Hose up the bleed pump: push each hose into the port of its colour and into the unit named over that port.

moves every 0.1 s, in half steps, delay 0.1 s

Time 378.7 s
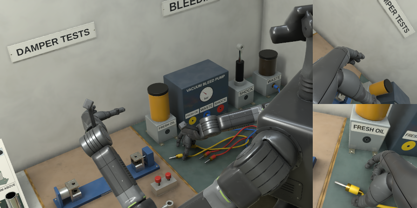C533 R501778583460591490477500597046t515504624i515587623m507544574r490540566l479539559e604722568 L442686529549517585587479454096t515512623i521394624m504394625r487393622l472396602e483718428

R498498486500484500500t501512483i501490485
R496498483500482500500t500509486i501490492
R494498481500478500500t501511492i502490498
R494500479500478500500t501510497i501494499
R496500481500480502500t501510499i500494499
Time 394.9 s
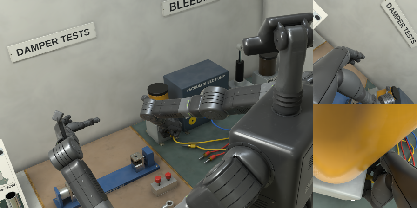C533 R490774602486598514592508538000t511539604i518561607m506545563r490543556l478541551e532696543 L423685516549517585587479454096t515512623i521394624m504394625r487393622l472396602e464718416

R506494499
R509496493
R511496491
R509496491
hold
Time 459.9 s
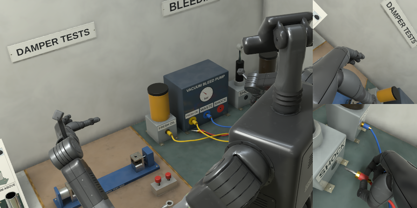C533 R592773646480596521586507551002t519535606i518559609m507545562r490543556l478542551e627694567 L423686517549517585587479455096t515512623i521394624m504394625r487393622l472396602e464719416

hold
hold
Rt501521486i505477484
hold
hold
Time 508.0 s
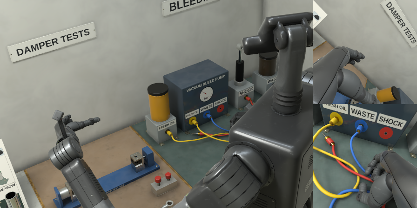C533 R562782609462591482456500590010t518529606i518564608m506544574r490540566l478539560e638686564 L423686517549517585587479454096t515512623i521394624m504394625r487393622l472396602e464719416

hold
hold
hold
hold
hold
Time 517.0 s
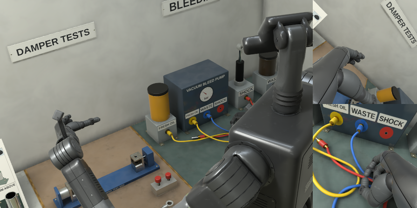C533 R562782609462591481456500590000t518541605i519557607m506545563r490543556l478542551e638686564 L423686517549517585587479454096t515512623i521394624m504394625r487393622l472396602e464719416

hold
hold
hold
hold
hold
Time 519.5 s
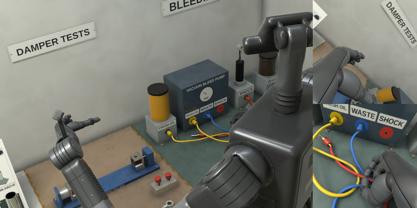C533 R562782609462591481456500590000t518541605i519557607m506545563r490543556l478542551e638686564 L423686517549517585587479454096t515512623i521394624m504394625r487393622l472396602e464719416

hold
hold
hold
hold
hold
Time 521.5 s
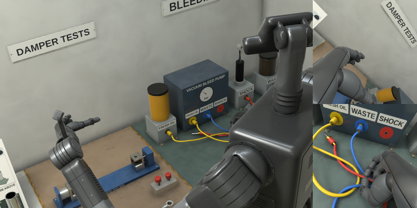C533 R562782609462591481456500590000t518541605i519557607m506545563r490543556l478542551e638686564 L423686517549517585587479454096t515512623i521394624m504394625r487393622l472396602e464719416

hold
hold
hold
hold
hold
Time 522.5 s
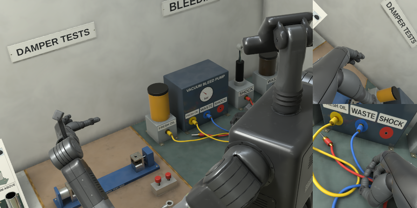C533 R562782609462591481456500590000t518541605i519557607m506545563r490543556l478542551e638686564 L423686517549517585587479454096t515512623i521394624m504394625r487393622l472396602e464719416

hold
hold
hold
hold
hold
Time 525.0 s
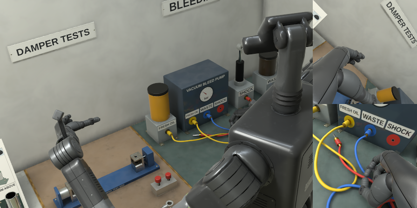C533 R563779608468591472435500576000t518541605i519557607m506545563r490543556l478542551e633679569 L423686517549517585587479454096t515512623i521394624m504394625r487393622l472396602e464719416

R505498495500472498500
R505498495500472500500
R505496495500472500500i502490494
R505496495500472500500i502489494
R505498493500476500500
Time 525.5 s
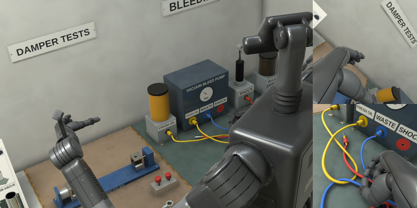C533 R564779607476591466419500559000t519541606i520557608m506545563r490543556l478542551e630680571 L423686517549517585587479454096t515512623i521394624m504394625r487393622l472396602e464719416

R505498495500484500500t500511494
R503498494500490500500
hold
Rt500511493
hold
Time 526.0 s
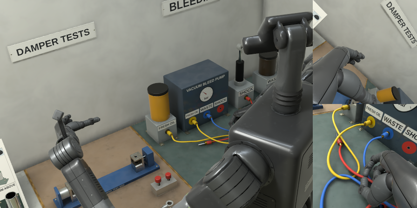C533 R565779606479591464414500552000t519541606i521557608m506545563r490543556l478542551e629680571 L423686517549517585587479454096t515512623i521394624m504394625r487393622l472396602e464719416

hold
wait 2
R499498494500498500500
R499496490500494500500
R498496484500490500500
R498496482500488500500
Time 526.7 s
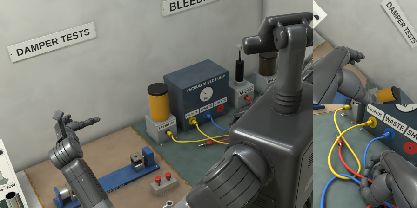C533 R565779606479591463413501550000t519541606i521557608m506545563r490543556l478542551e629680571 L423686517549517585587479454096t515512623i521394624m504394625r487393622l472396602e464719416

R498496480500488500500
R497496477500488500500
R497496477500486500500
R496496479500486500500
R498496482500488500500
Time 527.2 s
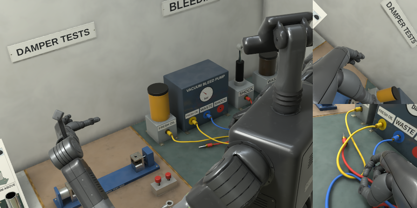C533 R564779601484591461408501539000t519541606i521557608m506545563r490543556l478542551e629680571 L423686517549517585587479454096t515512623i521394624m504394625r487393622l472396602e464719416

R498496486
R499498490500496500500
hold
hold
hold
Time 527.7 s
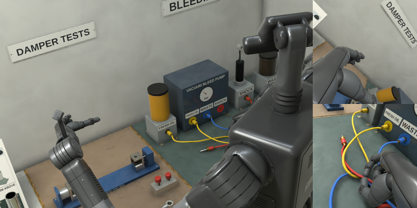C533 R564779599485591460407501536000t519541606i521557608m506545563r490543556l478542551e629680571 L423686517549517585587479454096t515512623i521394624m504394625r487393622l472396602e464719416

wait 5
Rt500509494i500490494m500500501r500500501
Rt499501497i499497497m500499505r500499502l501499503
Rt498491500i498506499m500499509r500499505l501497505
Rt499487502i498509500m500501508r500498505l500498504
R500498498t499487503i498510501m500500506
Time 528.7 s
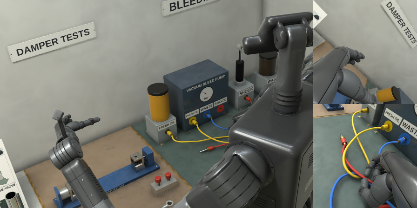C533 R564779599485591460407501536004t518534606i519562607m506544571r490542561l479539555e629680571 L423686517549517585587479454096t515512623i521394624m504394625r487393622l472396602e464719416

Rt500494501i499504501m500499504r500500502l500500502
Rt500499499m500499502r500500502
Rr500500502
Rr500500502l501500502
Rr500500502
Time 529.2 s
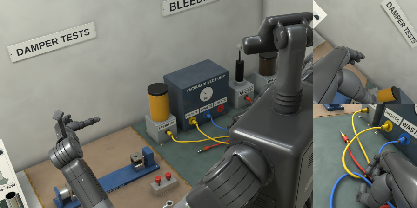C533 R564779599485591460407501536012t518528606i518566608m506543574r490541564l478539558e629680571 L423686517549517585587479454096t515512623i521394624m504394625r487393622l472396602e464719416

R500494498
R500490498r500499501l500500501
R500478498r500499501
R498462496
R491446493502506500500
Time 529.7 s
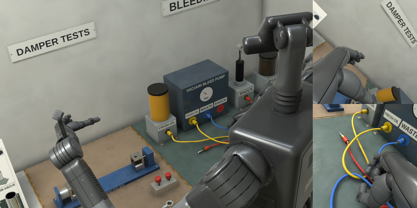C533 R564776599485591460407501536011t518528606i518566608m506544574r490540566l479539559e630678571 L423686517549517585587479454096t515512623i521394624m504394625r487393622l472396602e464719416

R480440485502514500500
R463450473500524500500
R452472466500532500500
R446490463500536500500
R448500466500538500500
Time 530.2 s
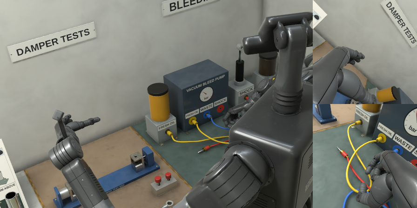C533 R555767594478591465416501554011t518528606i518566608m506544574r490540566l479539560e635671569 L423686517549517585587479454096t515512623i521394624m504394625r487393622l472396602e464719416

R451500468500532500500
R461500473498524502500
R474496483500516502500
R485496488500512502500
R483492490502510502500
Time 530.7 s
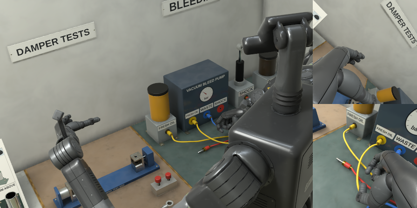C533 R547767589470590469428500569011t518528606i518566608m506544574r490540566l479539560e631669572 L423686517549517585587479454096t515512623i521394624m504394625r487393622l472396602e464719416

R485496490500512500500e485488508
R482500486500516498500e483500508
R470506478500524496500e475508511
R453510472500528498500e458514517
R447514471500528500500e451522518
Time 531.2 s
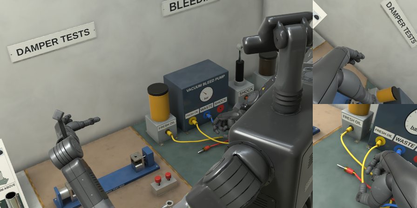C533 R540768585466591474439500580011t518528606i518566608m506544574r490540566l479539560e625668575 L423686517549517585587479454096t515512623i521394624m504394625r487393622l472396602e464718416

R453514476500522500500e456524515
R468510484500514500500e471520509
R483504492e488514503
R494500497
hold
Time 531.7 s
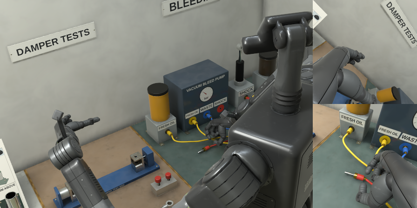C533 R533770583464591478448500586011t518528606i518566608m506544574r490540566l479539560e619672577 L423686517549517585587479454096t515512623i521394624m504394625r487393622l472396602e464718416

hold
hold
R498498500500498500500
R494504501500494500500
R489510505500484500500e492512501
R485518506502472500500e490518501
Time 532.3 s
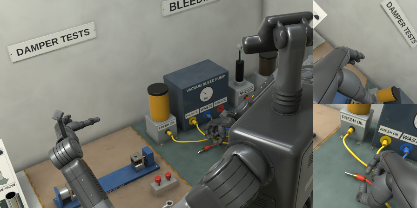C533 R532771583464591477446500584011t518528606i518566608m506544574r490540566l479539560e617673577 L423686517549517585587479454096t515512623i521394624m504394625r487393622l472396602e464718416

R483520508502464500500
R483522508502462500500
R483526508500472500500
R487532507500482500500
R492532503500492500500
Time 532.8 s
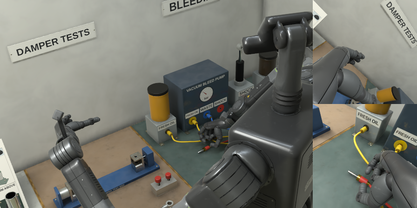C533 R528777585472591469426500568011t518528606i518566608m506544574r490540566l479539560e613679577 L423686517549517585587479454096t515512623i521394624m504394625r487393622l472396602e464718416

R498526500
R500516498
R500508496
R500504496500500500500
hold
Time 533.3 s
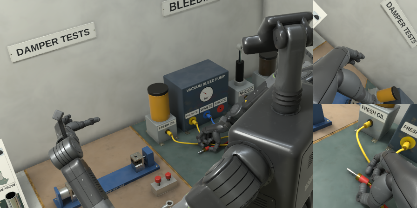C533 R527782586472591469425500566011t518528606i518566608m506544574r490540566l479539560e613683576 L423686517549517585587479454096t515512623i521394624m504394625r487393622l472396602e464718416

hold
hold
R503500494
R505500493
hold
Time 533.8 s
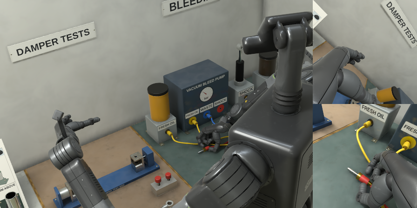C533 R527782586472591469425500566011t518528606i518566608m506544574r490540566l479539560e613683576 L423686517549517585587479454096t515512623i521394624m504394625r487393622l472396602e464718416

R505500493
hold
hold
hold
Rt500505500i501495500
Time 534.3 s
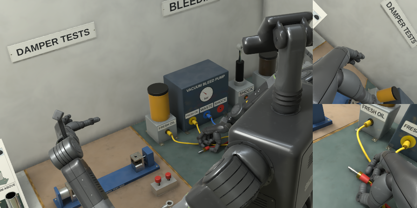C533 R528782585472591469425500566011t518528606i518566608m506544574r490540566l479539560e613683576 L423686517549517585587479454096t515512623i521394624m504394625r487393622l472396602e464718416

R500498496
Ri500495500
hold
Rt500502498i500495497
Rt501511494i502487493m500500497r500500497l500500498
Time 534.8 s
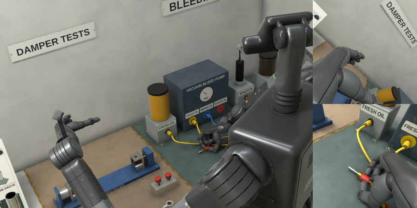C533 R528782585472591469425500566005t517532606i518561608m506544574r490540566l479539560e613683576 L423686517549517585587479454096t515512623i521394624m504394625r487393622l472396602e464718416

Rt502519489i504480487l501500497
Rt503521488i505479486m500500497r500500497
Rm500500497r500500497l501501497
Rm500500497
Rt503521488i505479486m500500497r500500497l500500498
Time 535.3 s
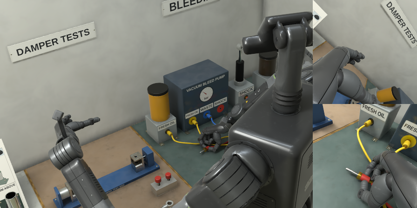C533 R528783585472591468425500566002t517535605i518559607m506544569r490541562l479540555e613683576 L423686517549517585587479454096t515512623i521394624m504394625r487393622l472396602e464718416

Rm500500497r500500497l500500498
hold
Rt503521487i505478485m500500497r500501497l500501498
hold
hold
Rm500501498r500501498l500501498
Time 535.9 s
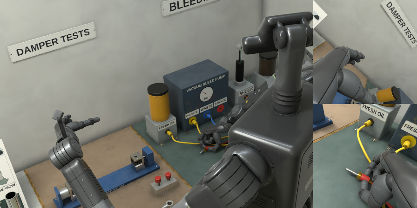C533 R528782585472591469425500566002t517535606i518559608m506544563r490542557l478541552e613683576 L423686517549517585587479454096t515512623i521394624m504394625r487393622l472396602e464718416

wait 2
R500492498
R502480498
R502458500500502500500
R506442503500508500500
R513434512500524500500
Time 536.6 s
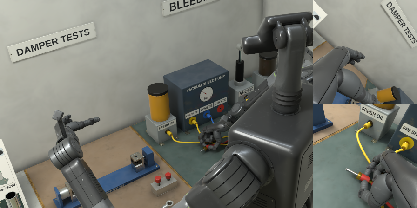C533 R528778585472591469425500566002t517535606i518559608m506545563r490542556l478542551e614677577 L423686517549517585587479454096t515512623i521394624m504394625r487393622l472396602e464718416

R522442521500538498500
R529456526498546496500e529466495
R531470526499546494500e533490490
R535480526499548494500e538504486
R533484526498546496500e527506489
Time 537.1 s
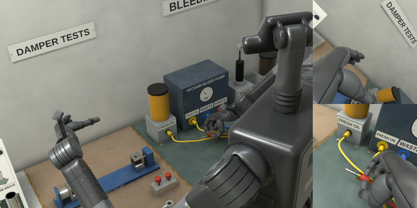C533 R533767591466591478450502587002t517535606i518559608m506545563r490542557l478542551e621671576 L423686517549517585587479454096t515512623i521394624m504394625r487393622l472396602e464718416

R531488526498546496500e519504492
R529488526498546496500e506502497
R527490523498546496500
R528492521498546498500
R528494521496546498500
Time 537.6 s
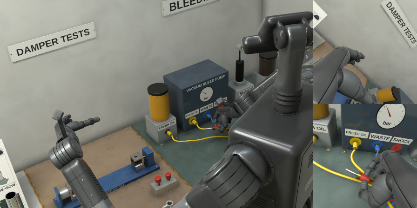C533 R541765598463592490487505599002t517535606i518559608m506545563r490542557l478542551e624671575 L423686517549517585587479454096t515512623i521394624m504394625r487393622l472396602e464718416

R530496522496548498500
R528496521496546498500
R530498520496548498500
R530500522496546498500
R530500522496546498500
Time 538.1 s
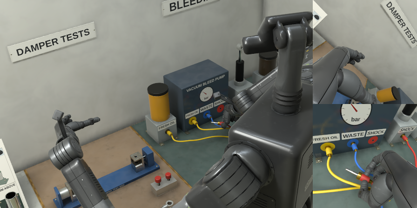C533 R547765604463593502526508596002t517535606i518559608m506545563r490542557l478542551e622672576 L423686517549517585587479454096t515512623i521394624m504394625r487393622l472396602e464718416

R530502522496546498500e479500508
R530504520496548498500
R532506522498546500500
R536508522496546500500
R537508527496546500500
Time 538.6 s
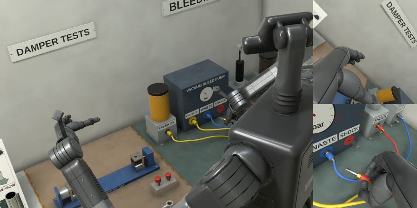C533 R555766610467593513560511579002t517535606i518559608m506545563r490542557l478542551e618673577 L423686517549517585587479454096t515512623i521394624m504394625r487393622l472396602e464718416

R532510532496546500500
R529516542496546502500
R520520551498540502500
R501520557500524500500
R488516553
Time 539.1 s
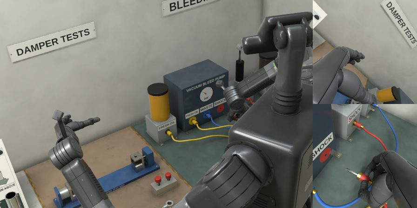C533 R561770619472594520583514554002t517535606i518559608m506545563r490542557l478542551e614675578 L423686517549517585587479454096t515512623i521394624m504394625r487393622l472396602e464718416

R484508536e465508506
R487502521e479500504
hold
hold
hold
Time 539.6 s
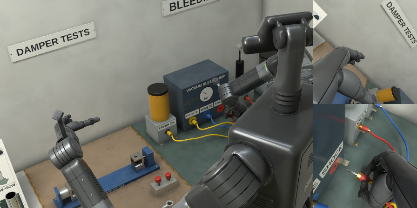C533 R559773627473594521585513550002t517535606i518559608m506545563r490542557l478542551e607677579 L423686517549517585587479454096t515512623i521394624m504394625r487393622l472396602e464719416

hold
R500498498500500500500
R500498500
R498498502500498502500
R495498505502496502500
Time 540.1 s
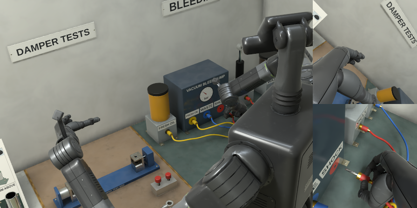C533 R559773627473594521585514551002t517535606i518559608m506545563r490542557l478542551e607677579 L423686517549517585587479454096t515512623i521394624m504394625r487393622l472396602e464719416

R495498507502494502500
R495498507502494502500
R495498507502494502500
R493498509502494502500
R493498509
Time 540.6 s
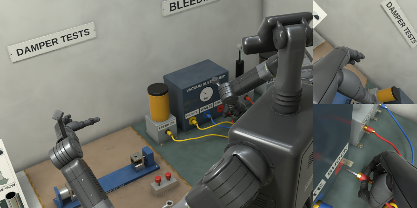C533 R557773630470593520583515555002t517535606i518559608m506545563r490542557l478542551e607677579 L423686517549517585587479454096t515512623i521394624m504394625r487393622l472396602e464719416

R493498509
R493498509
R493498507
R495496507502500500500
R497496506509502505500
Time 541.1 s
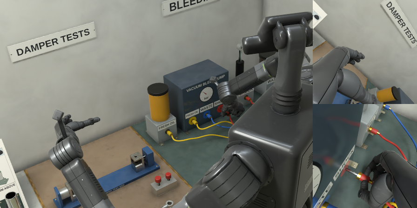C533 R555773632470593520582515555002t517535606i518559608m506545563r490542557l478542551e605678579 L423686517549517585587479454096t515512623i521394624m504394625r487393622l472396602e464719416

R498494504519502512500
R498496500524504517500
R498494500524504517500
R498496500513502510500
R498494502504500502500i506477483r499501499
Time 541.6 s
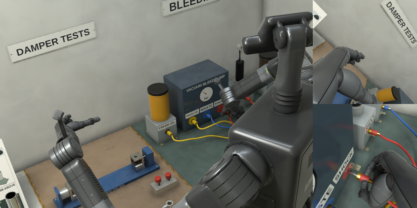C533 R555773634461585534582515555002t517535606i518559609m506545563r490542557l478542551e607680578 L423686517549517585587479454096t515512623i521394624m504394625r487393622l472396602e464719416

R498494502496498498500e502504498
R498494500495498495500
hold
hold
hold
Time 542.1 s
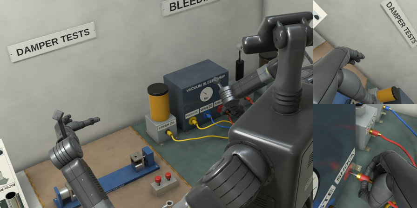C533 R554773634463587531582515555002t517535606i518559609m506545563r490543556l478542551e607680578 L423686517549517585587479454096t515512623i521394624m504394625r487393622l472396602e464718416

R498496500t505527481i507472477
R496496503502504500500t505528479i507472475
R493496507502506500500i507471475
R491494509500506500500
R491494511500504500500
R490494513502504500500
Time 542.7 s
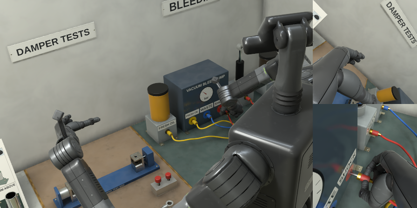C533 R554773635465588532584515552001t515536606i518560609m506545563r490543556l478542551e605681579 L423686517549517585587479454096t515512623i521394624m504394625r487393622l472396602e464718416

R490494513
R490496513
R490496513
R490496517
R488496519
